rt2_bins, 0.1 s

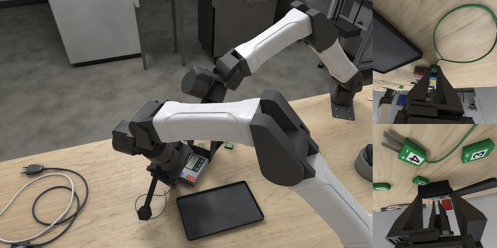R 465 85 24, 14 65 -74, -98 21 1, 64. L 508 213 21, -10 -44 -89, 98 -22 -1, 15. Camera 321 612 627, 24 -70 -67, -95 -30 -3

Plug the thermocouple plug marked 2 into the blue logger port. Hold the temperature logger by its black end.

0 128 128 128 128 128 128 73 128 128 128 128 129 130 239
